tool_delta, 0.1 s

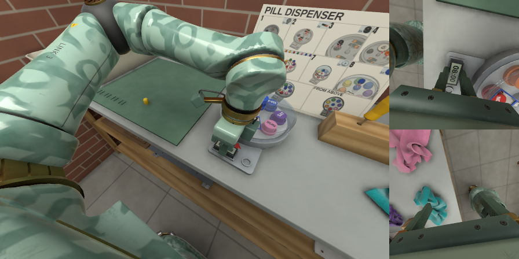R 543 112 -194, 0 100 0, -52 0 -85, 110. L 85 299 190, -1 100 0, 57 0 82, 27. Base. Head 32 50. Camera 330, 0 77 64, 100 0 0

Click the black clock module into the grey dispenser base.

R500500500 L499500499500500500474 B500500500
